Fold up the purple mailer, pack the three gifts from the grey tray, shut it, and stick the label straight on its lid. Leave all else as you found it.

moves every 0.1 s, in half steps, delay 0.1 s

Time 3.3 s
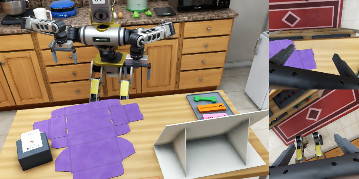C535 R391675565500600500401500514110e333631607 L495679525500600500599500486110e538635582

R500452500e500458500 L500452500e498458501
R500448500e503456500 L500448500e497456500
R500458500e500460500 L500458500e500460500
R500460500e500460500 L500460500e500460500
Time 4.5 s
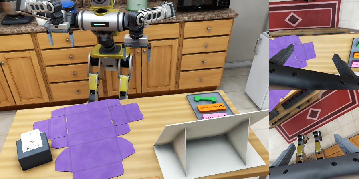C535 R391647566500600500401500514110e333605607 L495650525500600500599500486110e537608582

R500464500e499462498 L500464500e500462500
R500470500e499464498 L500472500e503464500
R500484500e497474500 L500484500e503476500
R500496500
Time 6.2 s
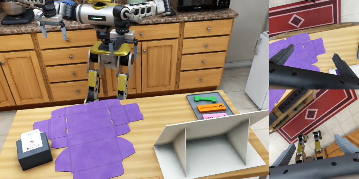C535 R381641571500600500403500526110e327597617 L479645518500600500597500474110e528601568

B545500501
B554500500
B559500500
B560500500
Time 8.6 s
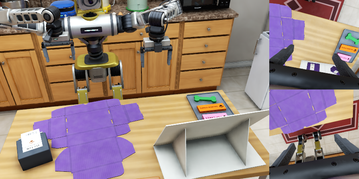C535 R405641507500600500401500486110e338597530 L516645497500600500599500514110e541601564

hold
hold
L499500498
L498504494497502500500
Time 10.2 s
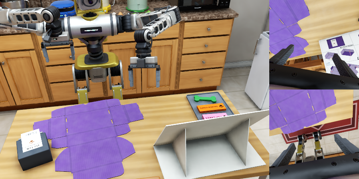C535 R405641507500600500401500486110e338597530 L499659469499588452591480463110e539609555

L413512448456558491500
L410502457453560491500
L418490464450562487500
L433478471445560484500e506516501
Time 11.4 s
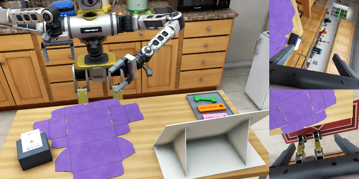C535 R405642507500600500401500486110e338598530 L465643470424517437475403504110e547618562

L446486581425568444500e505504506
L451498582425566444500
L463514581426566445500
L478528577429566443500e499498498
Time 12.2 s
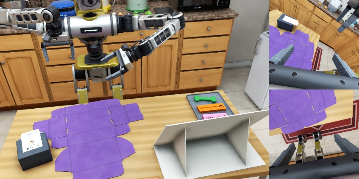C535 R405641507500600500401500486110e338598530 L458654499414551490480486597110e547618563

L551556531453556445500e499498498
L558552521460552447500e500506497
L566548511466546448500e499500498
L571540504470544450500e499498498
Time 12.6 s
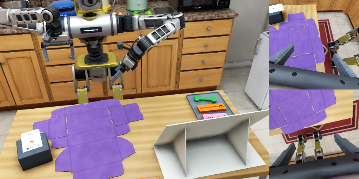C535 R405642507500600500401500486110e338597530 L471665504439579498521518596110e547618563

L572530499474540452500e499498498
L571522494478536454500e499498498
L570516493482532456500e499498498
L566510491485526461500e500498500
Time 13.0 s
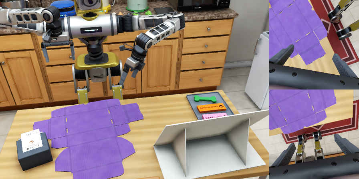C535 R405641507500600500401500486110e338597530 L486670504468595496553521582110e547618563

L560504490488522464500e500498500
L553500490489518468500e500500500
L546498491492516473500
L538498494496512478500
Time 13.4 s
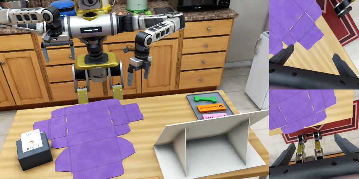C535 R405641507500600500401500486110e337597530 L498671501491599491569513572110e547617563

L531496494497508482500
L521496494498506487500
L513496498498504491500
hold
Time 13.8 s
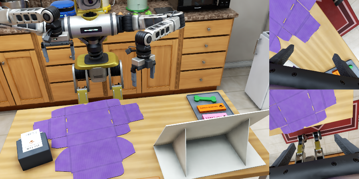C535 R405641507500600500401500486110e337597530 L503670500501599490573507568110e547616563

L502500499
hold
hold
R498506497500500500484 L498506497500498500473
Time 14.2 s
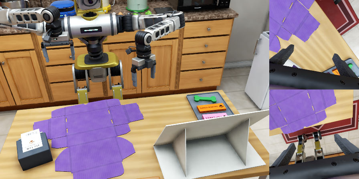C535 R405642506500600500401500486109e337597530 L503670500501599490573507568108e547616563

R487534472497504500500 L490532473497490500500
R473564448496506498483 L482562446496480501463
R467580437495508496500 L477576432496474501500
R467582437493508498484 L475578431494472502472
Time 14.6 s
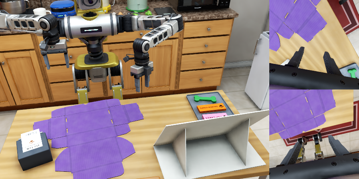C535 R400653497501600497401501490079e334604528 L500681491502599488564508576055e542620555

R469580438493508498500 L477576432494472502500
R469580436493508498485e489532496 L478576431494474502473
R468580434493508498500 L478576431493474500500
R467580437493508498484 L479570438494476499500
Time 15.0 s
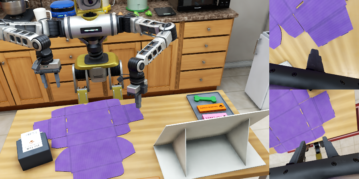C535 R393671484503600493400502496048e332612527 L495697476504599484547512587000e532628543

R467580437492508496500 L485544461496484501500
R467580437492508496484
R469578438493508498500
R469578438493508498484
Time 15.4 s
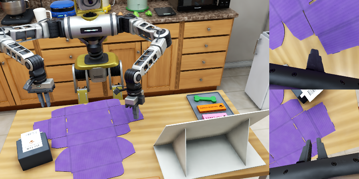C535 R386688470504599488400504502016e331621525 L493703471505598483541514590000e528631540

R467580437493508498500
R471574442493508498500
R482546463
R495514486497502500500
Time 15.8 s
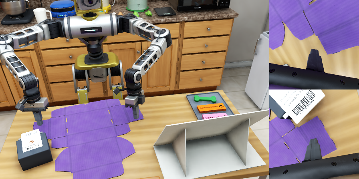C535 R380703459505599484400506506000e334629522 L493703471505598483541514590000e528631540

R502498499 L500500500
hold
hold
hold
R500522500 L500524500
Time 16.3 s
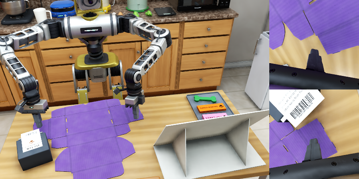C535 R380703459505598483400506507000e334629522 L493703471505598483541514590000e528631540

R502546499e511514492 L501546502
R502548499 L500548503
R501534504 L499534506
R503518520500502500500 L504518515500502500500
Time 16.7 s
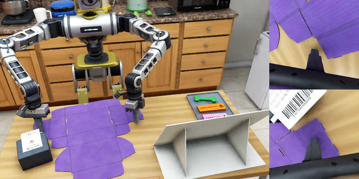C535 R380711458505599484400506507000e336632521 L493711471505598483541514590000e527635539

R507506535500504500500 L507506522500504500500
R509506556500504500500 L511504534502506499500
R509508568500506500500 L513504543502506499500
R511508574503508500500 L513504548502506499500
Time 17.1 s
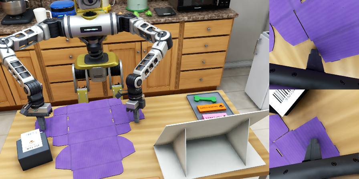C535 R382711466504598482401506509000e331630524 L494712476504598482544514588000e532634543

R511508574503508500500 L515504546503506500500
R511508574503508500500 L515504546503506500500
R511508577504508499500e484496515 L513504548502508499500
R511508577503506500500e485494514 L513504548502508499500
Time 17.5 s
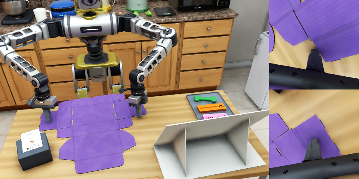C535 R384711481503598482401506515000e326629528 L497712486503598482548515586000e539633549

R510508573503506500500 L514504545503506500500e525494526
R507506560503506500500 L512504536504506499500
R506508541 L508504524
R501506522 L504504515
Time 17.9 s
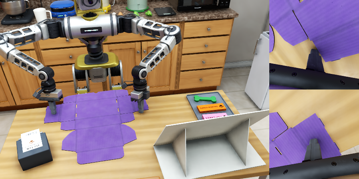C535 R386711494502598481402506519000e324628530 L500712493502598482553514584000e543632554

R501506512504502499500
R499506506
hold
R499506506
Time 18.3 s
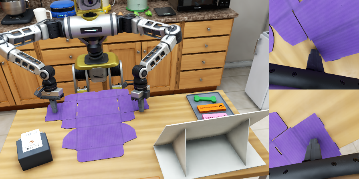C535 R387712495503598482402506520000e324628530 L500712494503598482553514584000e543632555

R498506514 L501504504
R495506524
R496506521
hold
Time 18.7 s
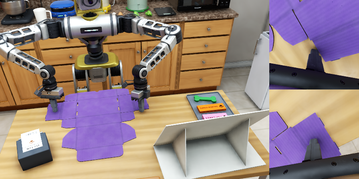C535 R386711498503598482402506520000e323629531 L500712495503598482553514584000e543632555

hold
hold
R502478503500498500500 L501476492502498506500
R508454504498496501500 L500452480502494513500
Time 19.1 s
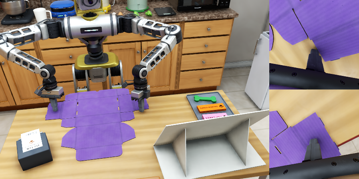C535 R386710498503598483402506519000e322628531 L500711494501599483552514584000e544632555

R527454510493490500500 L497456472501490522500
R545476523490482500500 L496482475503486528500
R563494537484476499500 L495498476504484532500
R574500545482472499500 L495500476502484533500
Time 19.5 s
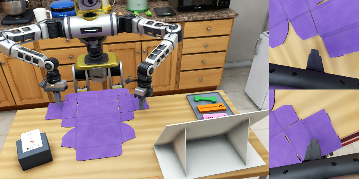C535 R395704503505597475400507507000e326626528 L499705489484597485540521589000e545632557

R579502548482470499500 L496502478502484533500
R582502549482468499500 L496504478504484532500
R580502550480468500500e579508453 L496504478504484532500
R580502550480468500500 L494502479501484532500
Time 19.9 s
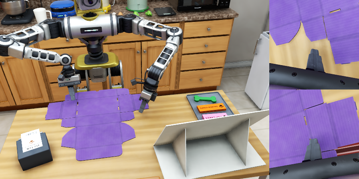C535 R415704515514592462402506479000e340628518 L498705484460590484521526594000e545637558

R580500550482468499500 L496502478501484532500
R581500551480470497500 L496502478504484532500
R579502548480470497500 L493502478504484532500
R572504546484472499500 L496502478504484532500
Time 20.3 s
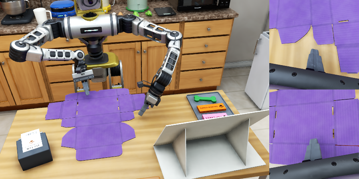C535 R430704524523586454409503459000e362632511 L497706479444580481505527596000e545643558

R552512533487480500500 L498500477502484533500
R533522520492488499500 L498500477501484532500
R515534506497494500500 L496500478503484530500
R504540499 L496500478504484532500
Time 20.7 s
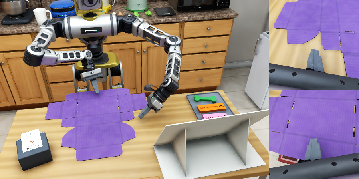C535 R439709529528583452413500450000e373638510 L496706474429565475487524596000e543650557

R502538496 L498500477504486532500
R501532494 L498500477502486533500
R499520496500500500500 L499500476502484533500
L499500476504484532500
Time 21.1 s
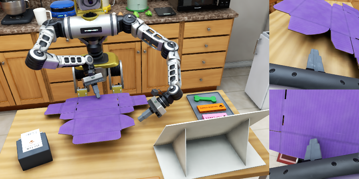C535 R439715529528583452414500449000e374642511 L496706469418547467471516595000e539657556

L500498477503484530500
L500498477503484530500
L500500477504484532500
L499500476503484530500
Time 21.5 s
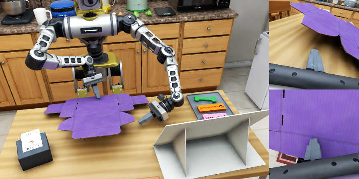C535 R439715529528583452414500450000e374642511 L496705464413528458458505591000e533664554

L501500484502490519500
hold
hold
L500500500
L493500498
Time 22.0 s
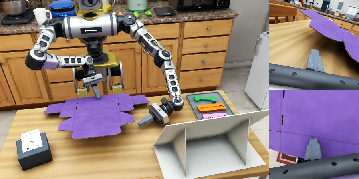C535 R439715529528583452414500450000e374642511 L496705462413521455454500589000e531666552

L464500489500504500500
L432498479500508500500
L416498471500508500500
R500496500 L421498472500508500500
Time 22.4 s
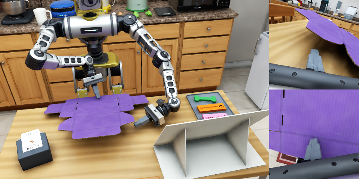C535 R439715529528583452414500450000e374642511 L486705459412521458457500590000e525667548

R500466500 L448498484
R500438493499498498526 L478498494e494492492
R491446464492486493500
R479468433486476488540
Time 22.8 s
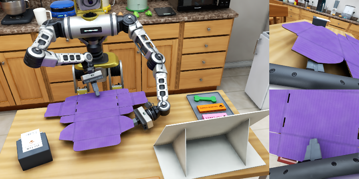C535 R439707527530582452415501448022e368634510 L477705456410521461460500592000e521666544

R473480418483470488526
R475482421483470488521e378486532
R481486434486474488500e388512537
R484492449489480488503e401548545
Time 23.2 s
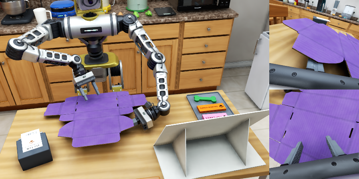C535 R433702510548573450427501431067e344630517 L477705456410521461460500592000e521666545

R492504469492488493500e427570540
R492520483496494498500e454578535
R498530494e467598540
R499536498e473616553
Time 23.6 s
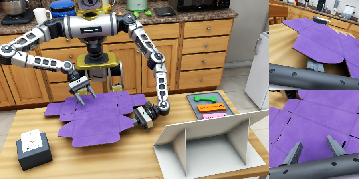C535 R431704504555568452434500425070e332648525 L477705456410521461460500592000e521666545

R498540501e481620564
R498540501e489612571
R497532502e495574554
hold
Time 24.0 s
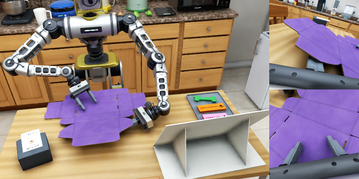C535 R432710504556567451434500425070e329669538 L477705457410521461460500592000e521666545

R496522501
hold
L497496500
R498522504 L488476514502508499500
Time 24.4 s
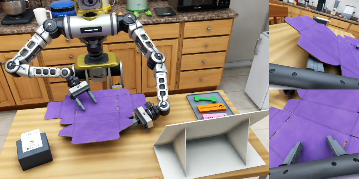C535 R431710504556566450434500425070e329669539 L477705457411521460460500591000e521666545

L478452531500516497500
L473440548502522496500
L473442560502528493500
L476456568503530490500
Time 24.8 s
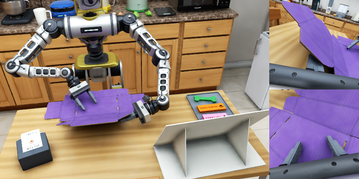C535 R431710504556566450434500425070e329669539 L473695464407523472471500596000e531659549

L478472574503528488500
L482492576504526485500
L485510576502524483500
L488522567501520484500
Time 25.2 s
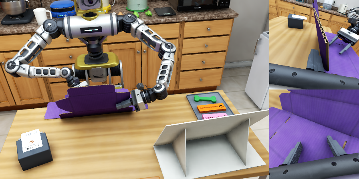C535 R431710504556566450434500425070e329669539 L469690480406533491491500600000e538654554

L492530559501518484500
L493530550501514484500
L495528544501508484500
L495526539501504484500
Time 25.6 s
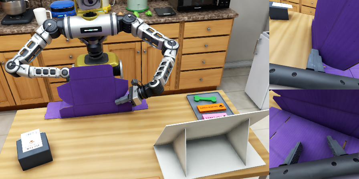C535 R431710504556566450434500425070e329669539 L467695493410544502502501600000e542652557

R498520504 L497526535501502484500
R498504504 L498516521500502490500
R494484502504500505482 L500508507
R465480497502494503500
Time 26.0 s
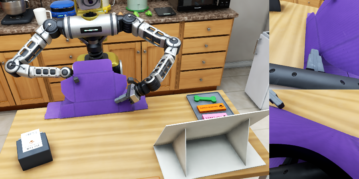C535 R430710504555568451433500425070e328668538 L466698499414551503504500600000e544651560

R427486493500488500469
R403498491502486499500
R403502491504488499492
R420500490513500500500
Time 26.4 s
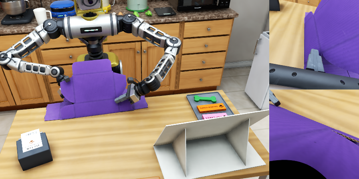C535 R414708503559568456440501420026e313653548 L466699499414551504504500600000e544651560

R440498493523512500495
R458498497530518500500
R469498498530522500496
R474498499528522501500
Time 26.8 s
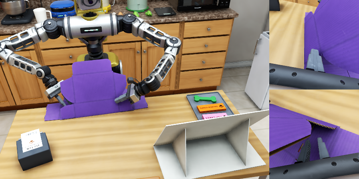C535 R402707502555575464433514427017e309647552 L466698499414551504504500600000e544651560

R474498499528522501496
R474498499528522501500
R474498499528522501496
R476498498528522501500
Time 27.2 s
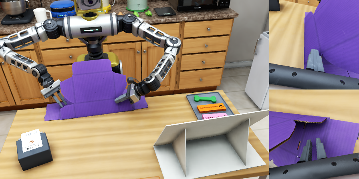C535 R396706502549582471422528444008e308644552 L466699499414551504504500600000e544651560

R476498498527522500500
R477496500527520500500
R476496501528520501492
R476498501528522501500
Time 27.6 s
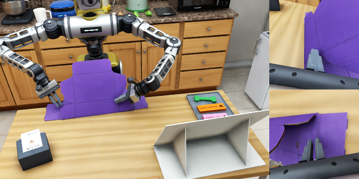C535 R390706502545588483414538467000e308643552 L466699499414551504504500600000e544651560

R477500500527522500500 L502504499
R482510499520516500500 L499510506499498496500e503494500
R489522498513510500500 L500518513500498493500e506492505
R494536502 L498520517500500493500e505492504
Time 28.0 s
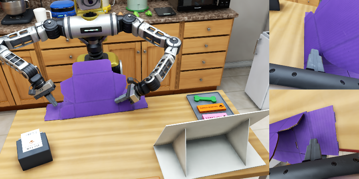C535 R387707501544589491411542483000e308644551 L466700500415553503504501600000e545650560

R498542501 L499520516500500493500e505498506
R500528500500500500500 L500518513e502500503
R500518500 Le501500502
L501514504
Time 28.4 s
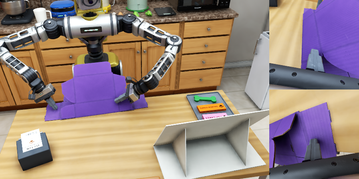C535 R386711502544589492411543485000e309645551 L466701502417555502504502600000e545649561

hold
hold
hold
hold
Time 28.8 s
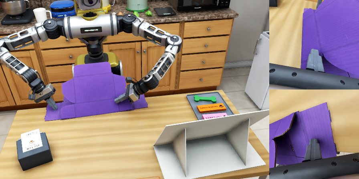C535 R386711502544589492411543485000e309645551 L466701503417555502504502600000e545649561

hold
hold
L504498485502502503500
L506484465503504510500
